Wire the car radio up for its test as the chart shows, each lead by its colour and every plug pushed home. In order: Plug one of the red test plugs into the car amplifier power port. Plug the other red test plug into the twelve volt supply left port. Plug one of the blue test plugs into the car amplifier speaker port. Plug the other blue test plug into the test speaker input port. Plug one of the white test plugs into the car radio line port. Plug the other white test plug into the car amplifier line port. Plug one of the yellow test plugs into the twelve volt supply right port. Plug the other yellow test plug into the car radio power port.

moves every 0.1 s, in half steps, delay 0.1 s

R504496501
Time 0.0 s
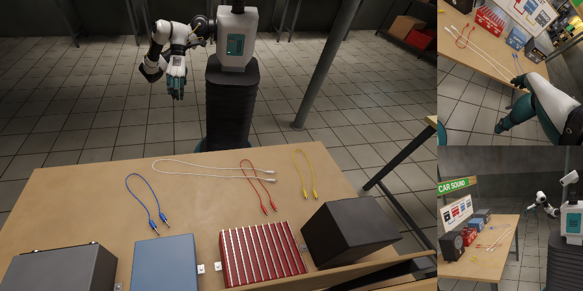C548 R462625446500600500496500400096t515488623i521606624m504606625r487607622l472604602e414631499

Rm500498500
Ri498500500m500481499r500489501l500498501
Ri496500500m500456485r500458494l502476507
Ri495500500m502444462r502436467l506446496
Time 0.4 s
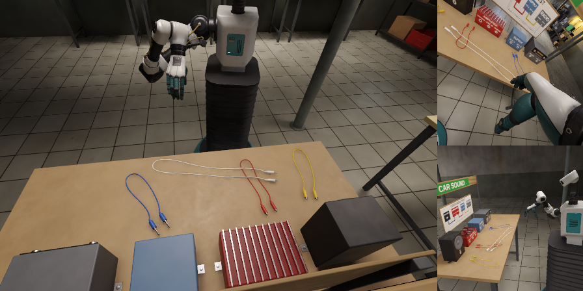C548 R462625446501600500496500400096t515488623i520606624m504595625r487600622l472603603e415632499

Rm502458456r503448447l507438468
Ri498500500m502482468r502476456l504462454
Rl502488463
Rm500499494l500500484
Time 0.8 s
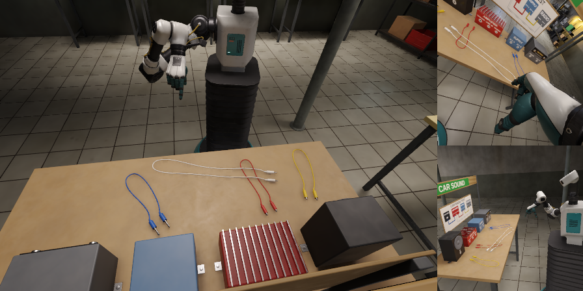C548 R462625446501600500496500400072t515488623i516604624m506544580r490539572l478538570e415632499

Rt500501500i500499500m500500496r500501495l501500494
R500492502t500511501i500489501
R498484502t500514501i500488501m500500498
R500482502498500500500t500514499i499485495
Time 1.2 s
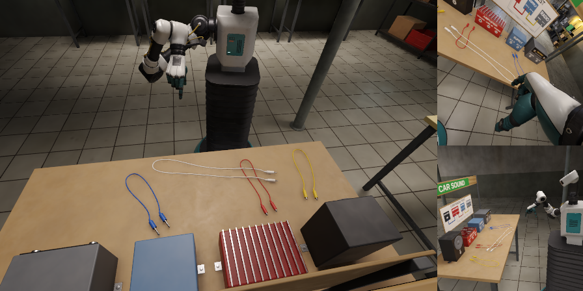C548 R462624446501600500496500400062t515494624i516598625m506544575r490540567l479539560e414631499

Rt500511493i500486488
Rt500513485i500486483
Rt500511485i501489488
Rt501511489i501490494
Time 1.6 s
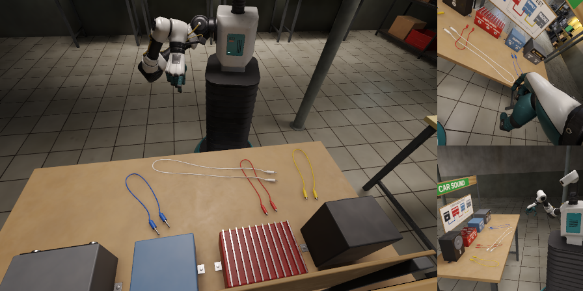C548 R461623446501600499496499400034t515512614i516578611m506544574r490540566l479539559e414630498

Rt500506496i500499499
Rt501511496i501492497m500500498r500500498l500501499
Rt501504499i501497500m501500500r500500499l500501500
R502490502i500497500m500500501r500499500
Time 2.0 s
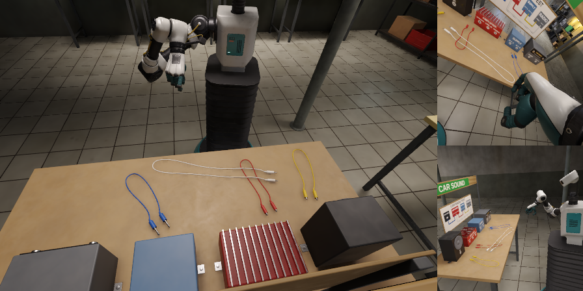C548 R461623446501600499496499400020t516523606i517571607m506544573r490540565l479539559e414630498

R503476504m500500501r500500501l500500501e491478509
R503458506498500500500i500497499e492460513
R505442505496500499500t500508497i501490496m500500497r500501498l500500498e492446515
R505432507496500501500t500501500i500501500m500500501r501500500l500499500e495442507
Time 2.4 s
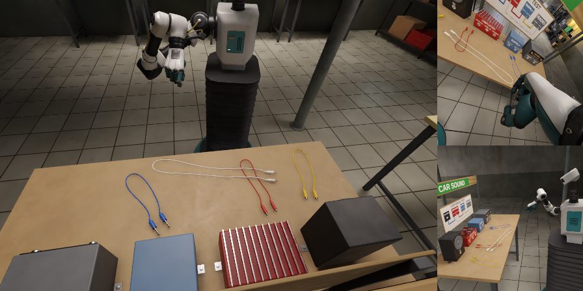C548 R461617447501600498496498400018t517523606i517568607m506544574r490540566l478539560e414626498

R503426508496500501500m500500501r500500501e494438503
R505430505496500501500r500500501e493438507
R505440503e494444511
R503442504498500500500e494446511
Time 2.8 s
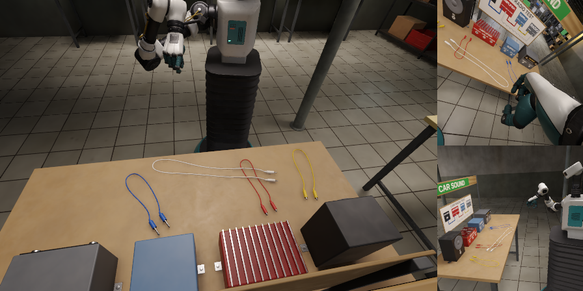C548 R462603448501600495496495400018t517524606i517570607m506544574r490540566l478538560e414614498

R503446504e494448511
R505444503498500500500e494448511
R505444503e494446511
R505446503e494446511
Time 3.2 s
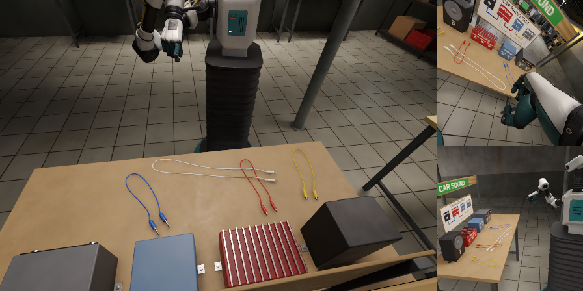C548 R462591448501600494497494400018t517524606i517570607m506544574r490540566l478538560e414604498

R504454501e492450513
R504466501e489460520
R504480499498500500500
hold
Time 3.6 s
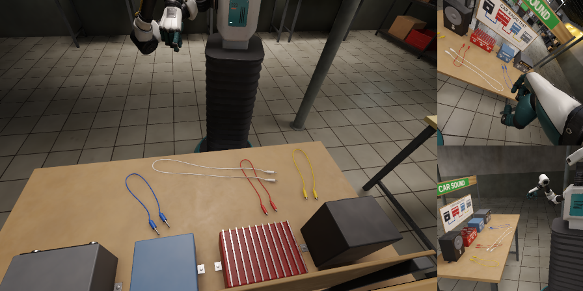C548 R462583449501600494497494400018t517524606i517570607m506544574r490540566l478538560e414594499

R502500502
hold
hold
hold
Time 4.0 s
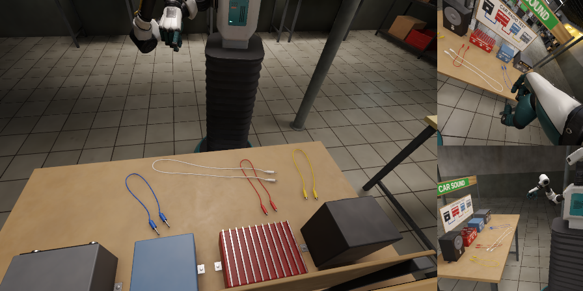C548 R461584449501600493496493400018t517524606i517570607m506544574r490540566l478538560e413593501

B501500501
B504502509
B509505521
B515509535
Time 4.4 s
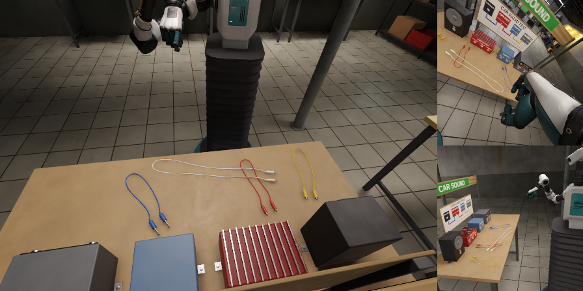C548 R463583447501600493498493400018t517524606i517570607m506544574r490540566l478538560e414593499

B520512547
B524515557
B528517565
B531519572
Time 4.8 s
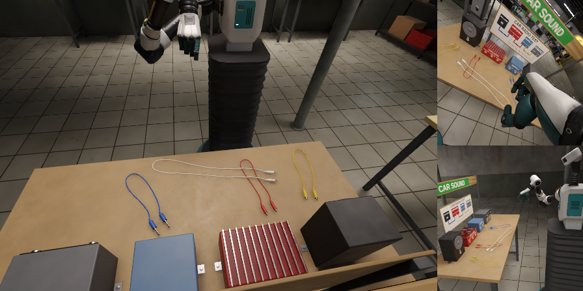C548 R484583430502600493513493401018t517524606i517570607m506544574r490540566l478538560e426594476

B531520574
B532521576
B531520574
B530519571
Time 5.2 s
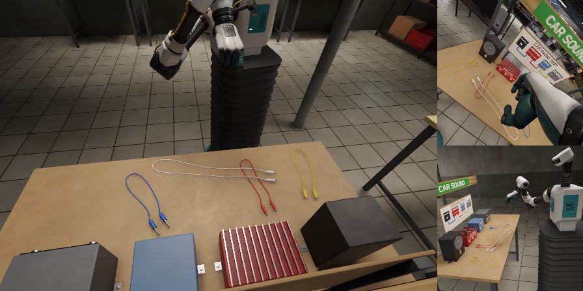C548 R518583410504600494535493406018t517524606i517570607m506544574r490540566l478538560e450593444

B527517564
B523514553
B518511542
B512507530
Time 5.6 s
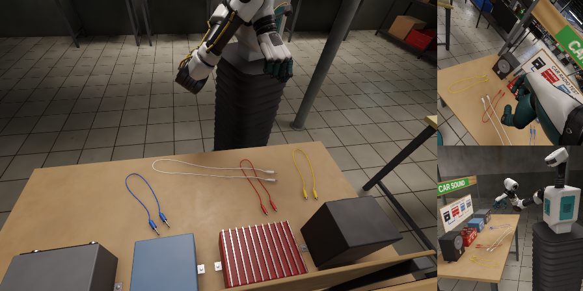C548 R549584400504600495551493414018t517524606i517570607m506544574r490540566l478538560e477593420

B507504518
hold
hold
hold
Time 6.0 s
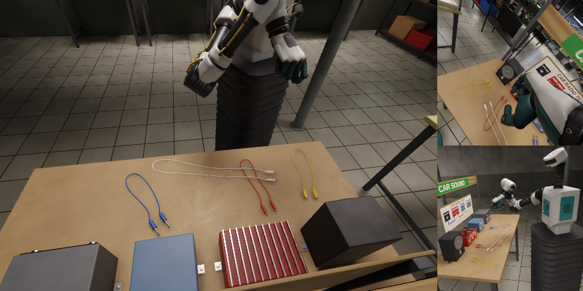C548 R556583399505600495555493417018t517524606i517570607m506544574r490540566l478538560e485593414

hold
hold
hold
hold
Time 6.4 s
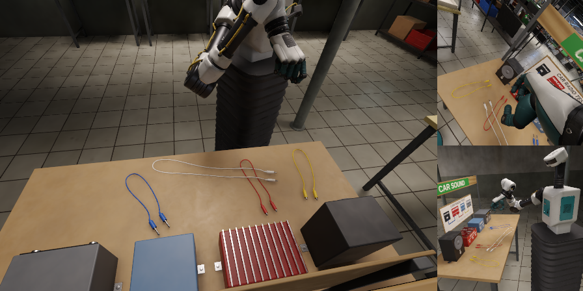C548 R555583399505600495555493417018t517524606i517570607m506544574r490540566l478538560e486593414

hold
hold
E493503
E471511
